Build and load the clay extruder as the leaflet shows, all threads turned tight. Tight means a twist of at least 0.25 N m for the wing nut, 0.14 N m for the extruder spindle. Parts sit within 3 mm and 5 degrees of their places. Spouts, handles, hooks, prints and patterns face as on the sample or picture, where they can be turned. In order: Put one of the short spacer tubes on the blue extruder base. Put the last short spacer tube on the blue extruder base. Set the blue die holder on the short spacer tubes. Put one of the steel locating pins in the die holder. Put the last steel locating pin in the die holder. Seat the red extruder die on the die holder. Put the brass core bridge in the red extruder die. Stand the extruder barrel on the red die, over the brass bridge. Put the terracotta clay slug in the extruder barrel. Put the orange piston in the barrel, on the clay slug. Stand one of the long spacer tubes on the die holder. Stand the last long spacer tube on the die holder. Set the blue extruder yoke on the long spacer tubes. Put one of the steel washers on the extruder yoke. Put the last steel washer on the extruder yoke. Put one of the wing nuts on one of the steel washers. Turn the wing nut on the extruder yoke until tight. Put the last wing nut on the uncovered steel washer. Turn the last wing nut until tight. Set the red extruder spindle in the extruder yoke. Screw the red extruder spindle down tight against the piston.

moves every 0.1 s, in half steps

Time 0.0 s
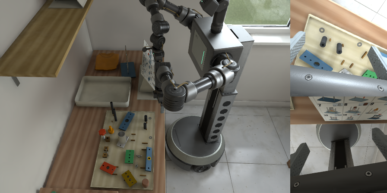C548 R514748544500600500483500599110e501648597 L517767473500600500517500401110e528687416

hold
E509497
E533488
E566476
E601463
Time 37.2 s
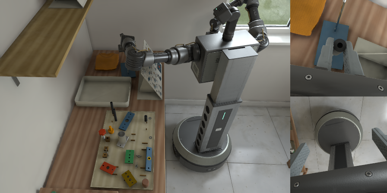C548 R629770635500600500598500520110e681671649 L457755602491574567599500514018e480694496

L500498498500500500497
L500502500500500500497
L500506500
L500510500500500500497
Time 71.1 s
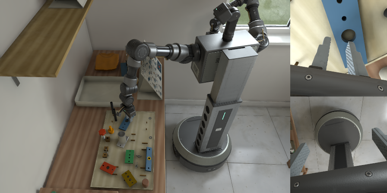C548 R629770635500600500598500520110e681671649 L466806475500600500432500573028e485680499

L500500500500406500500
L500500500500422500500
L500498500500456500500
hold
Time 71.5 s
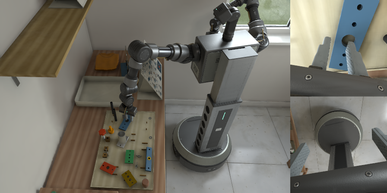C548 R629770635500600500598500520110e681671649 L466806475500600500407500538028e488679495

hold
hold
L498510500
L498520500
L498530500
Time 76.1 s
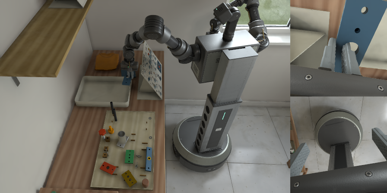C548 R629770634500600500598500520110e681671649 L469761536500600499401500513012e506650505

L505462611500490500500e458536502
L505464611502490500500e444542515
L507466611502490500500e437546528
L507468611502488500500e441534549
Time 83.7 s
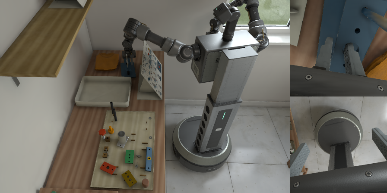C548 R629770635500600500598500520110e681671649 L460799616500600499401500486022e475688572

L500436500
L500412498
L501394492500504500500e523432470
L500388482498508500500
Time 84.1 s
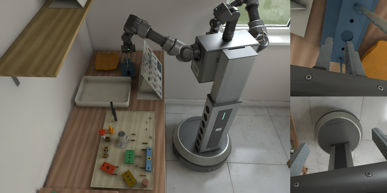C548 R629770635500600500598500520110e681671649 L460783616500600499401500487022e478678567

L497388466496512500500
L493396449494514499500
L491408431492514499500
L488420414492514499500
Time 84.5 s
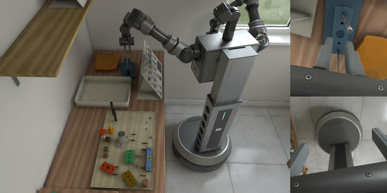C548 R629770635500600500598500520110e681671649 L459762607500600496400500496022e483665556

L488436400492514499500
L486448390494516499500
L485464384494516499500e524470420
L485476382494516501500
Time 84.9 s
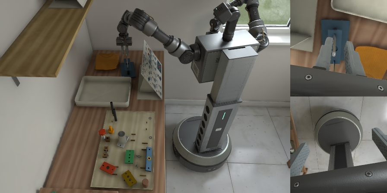C548 R629770635500600500598500520110e681671649 L456751586500600493400500506022e488658540

L483484380492516501500
L485490382492514501500
L483498380492514501500e517498425
L484504378494516501500e514510421
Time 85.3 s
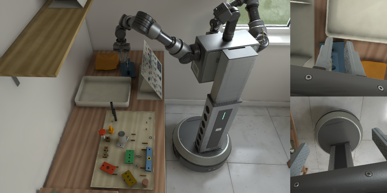C548 R629770635500600500598500520110e681671649 L453749562498599489401500516022e492655525

L483510380494516501500e515510425
L483512380494516501500
L485514382492514501500
L485518384492514501500
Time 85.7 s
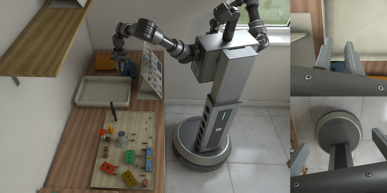C548 R629770635500600500598500520110e681671649 L450752538496599486404500527022e496657510

L485522386494514503500
L483524384494516503500
L483526382494516503500
L483526382494514501500
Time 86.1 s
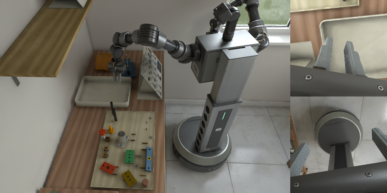C548 R629770635500600500598500520110e681671649 L447756515493598482407500537022e500659500

L485528384494514503500
L485530388494514503500
L485534388494516503500
L483536386494516503500
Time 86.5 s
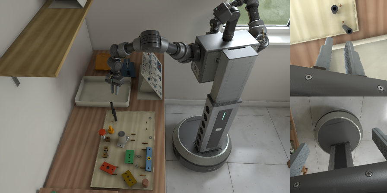C548 R629770635500600500598500520110e681671649 L444763492490597480411500546022e503663491

L485538388496514504500e504522474
L485538388496514504500
L485538390494514503500
L485540390494516503500
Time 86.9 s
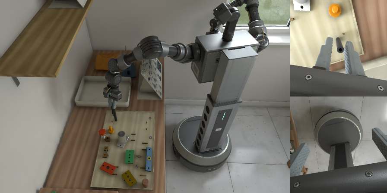C548 R629770635500600500598500520110e681671649 L441771470486597478417500555022e503668485

L485544390496516504500
L484544392496514504500
L484546392495514506500
L484548394495514506500
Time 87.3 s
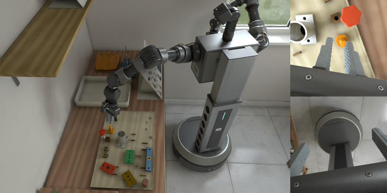C548 R629770635500600500598500520110e682671649 L438778450482596477422501563022e502679478

L484550396495516506500
L482554398495516506500e493584465
L484558400495514506500e491592469
L485558410496512504500e492594477
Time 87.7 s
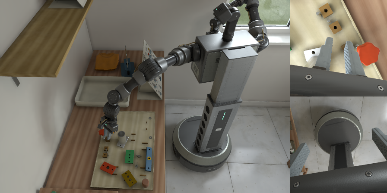C548 R629770635500600500598500520110e682671649 L435791427476594477430500571022e501695471

L488548437496510504500e494580483
L492536463498508504500e499558488
L497520486e501534492
hold
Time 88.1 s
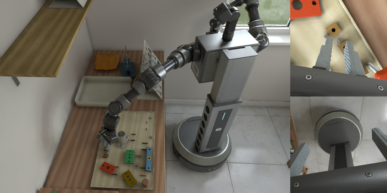C548 R629770635500600500598500520110e681671649 L433799417473593477434500575022e500708469

hold
hold
hold
L496510500500500500493
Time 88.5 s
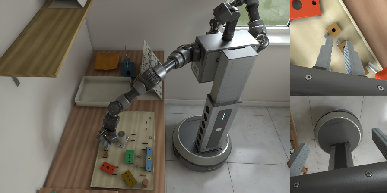C548 R629770635500600500598500520110e681671649 L433799417473593476434500575022e500708469

L494522501
L494534501e494538499
L498538500e498542498
L500532500e500538496
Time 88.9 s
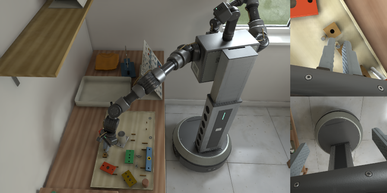C548 R629770635500600500598500520110e681670649 L432805417473593477434500575015e499714469

L502522500
L502508500
hold
L500500500
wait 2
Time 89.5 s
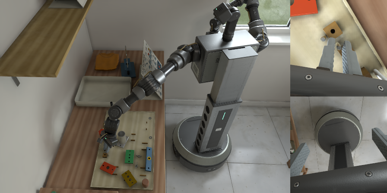C548 R629770635500600500598500520110e681671649 L432807417473593477434500575015e499718469

hold
L500500500500500500495
hold
L500500500500500500497
hold
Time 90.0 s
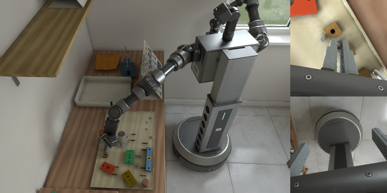C548 R629770635500600500598500520110e681671649 L432807417473593477434500575006e499718469

L500498500500500500497
hold
hold
L500500500500500500504
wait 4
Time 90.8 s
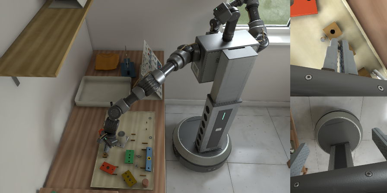C548 R629770635500600500598500520110e681671649 L432807417473593477434500575006e499718469

L502486502
L499468506e509482495
L496444516500504500500
L491428531500510500500
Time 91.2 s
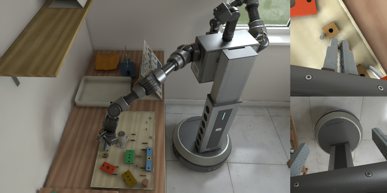C548 R629770635500600500598500520110e681671649 L432802418473593477435500576006e501714468

L486420557500518500500
L482420579500522500500
L481428593500526500500e511414513
L480436601502526500500
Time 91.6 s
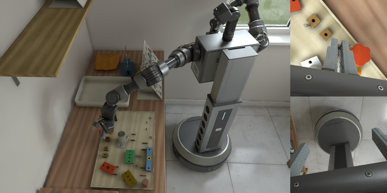C548 R629770635500600500598500520110e681671649 L428786432470593480446501584006e504697469

L482446605502526500500
L485452609502526500500
L487456613502528500500
L491460614500526498500
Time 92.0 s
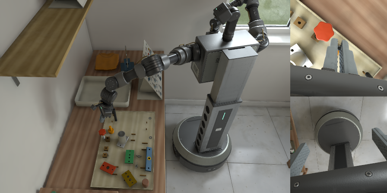C548 R629770635500600500598500520110e681671649 L425776454467593486463500593006e505684473

L493464614500526498500
L495466616500526500500
L497468618502526500500
L499472618502526500500
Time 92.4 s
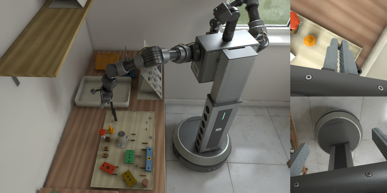C548 R629770635500600500598500520110e681671649 L424769477465593492480501598006e505675479

L501476617502526500500e492482519
L503476619502528500500e490488517
L505478617500526500500e488486523
L509480619500526500500
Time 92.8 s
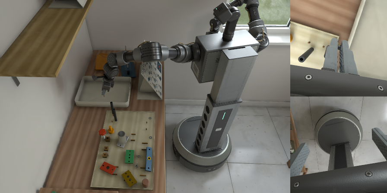C548 R629770635500600500598500520110e681671649 L424764501464593499498500600006e503672483

L511484620500526500500
L512484622502528498500
L515488620502528498500
L515488618502526500500
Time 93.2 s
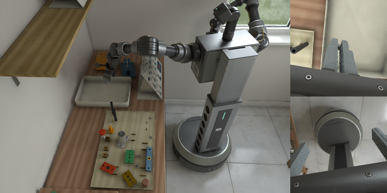C548 R629770635500600500598500520110e681671649 L427761525465594506517500599006e498668491

L519492618500526500500
L521492619500526500500
L522494621500526500500
L522496621502526500500
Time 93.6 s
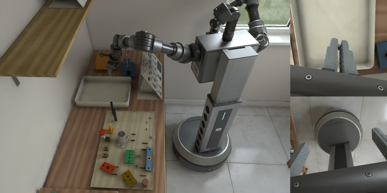C548 R629770635500600500598500520110e681671649 L431760549466594511534501594006e493667500

L525500617502526500500
L527502617502528500500
L529504617500528500500
L533506618500526500500
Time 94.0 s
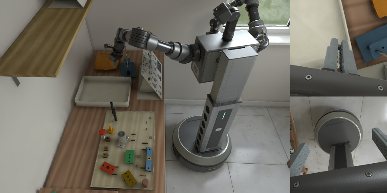C548 R629770635500600500598500520110e681671649 L435760569469593517549500587006e486668511

L535510618500526500500
L535514614502526500500
L535520612502526498500
L538526610502526498500
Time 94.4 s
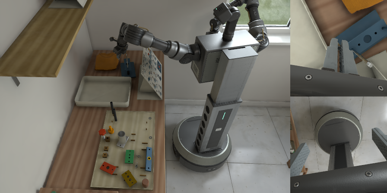C548 R629770635500600500598500520110e681671649 L443763595473594523565500576006e479672526

L540534608500526500500
L540542604500528500500
L539556592502526500500
L533566576502524500500
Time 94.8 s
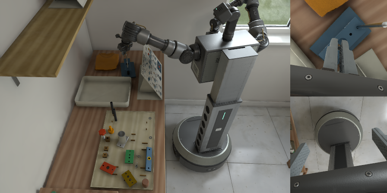C548 R629770635500600500598500520110e681671649 L451771616478594527578500563006e474677543

L522562546502518500500
L510546521502514500500
L504526504
L502508500
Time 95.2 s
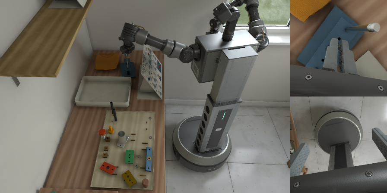C548 R629770635500600500598500520110e681671649 L453782622481594530584500554006e472683549

hold
hold
hold
hold
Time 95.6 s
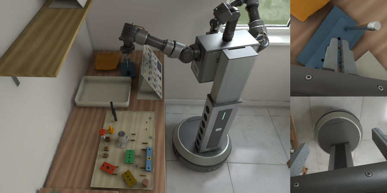C548 R629770635500600500598500520110e681671649 L454782622481593530584500554006e472683549

L500514504
L501528508
L501540512
L501542512
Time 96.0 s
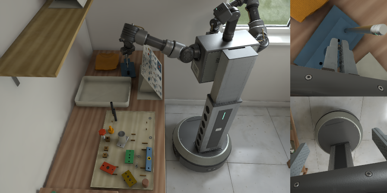C548 R629770635500600500598500520110e681671649 L454785623481593530584500554006e471685552

L499534508
L500522502
L502514500
L502512500
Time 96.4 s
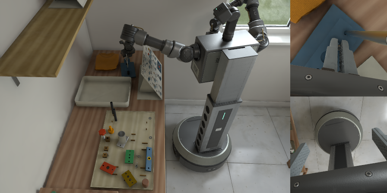C548 R629770635500600500598500520110e681671649 L454792625481593530584500554006e471688555

L500510500
hold
hold
L500512498
L500518498
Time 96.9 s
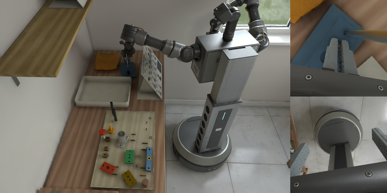C548 R629770635500600500598500520110e681671649 L454792625480593530584500554006e471689555

L500522498
L498524498
L498528500
L498528500
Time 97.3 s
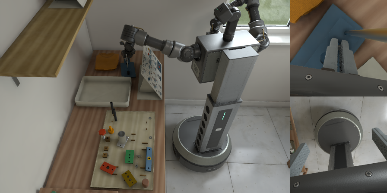C548 R629770634500600500598500520110e681671649 L454793625480593531584500554006e470689556

hold
hold
hold
L500520498
L500514498
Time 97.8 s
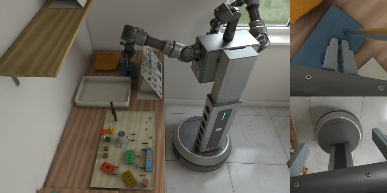C548 R629770634500600500598500520110e681671649 L454794625479593531584500554006e470690556

L500508498
L500502498
hold
hold
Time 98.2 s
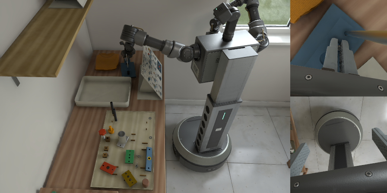C548 R629770635500600500598500520110e681671649 L454794625480593530584500554006e470689556

hold
L500500498498500500510
hold
hold
hold
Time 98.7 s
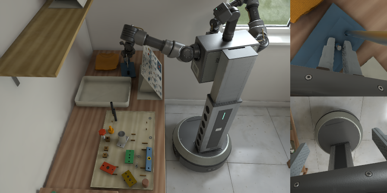C548 R629770635500600500598500520110e681671649 L454794625481594530584500554016e471689556

L500500500
hold
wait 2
L500484500500500500506
L500464500
